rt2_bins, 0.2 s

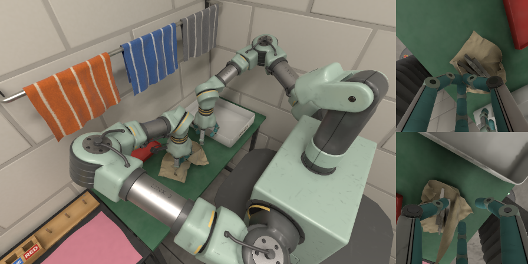R 449 -150 929, 7 0 -100, -100 6 -7, 55, tips 0 -36 146, 31 18 147, -30 18 146. L 435 29 947, 13 -1 -99, 99 0 13, 0, tips 0 9 143, 5 -3 142, -5 -4 142. Base. Camera 49 362 1625, 45 -53 -72, -78 -62 -3

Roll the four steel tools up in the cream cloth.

0 126 131 126 128 131 110 190 128 132 127 123 125 126 132 126 126 127 130 125 125 130 128 207 128 128 128 128 128 128 128 128 128 128 128 128
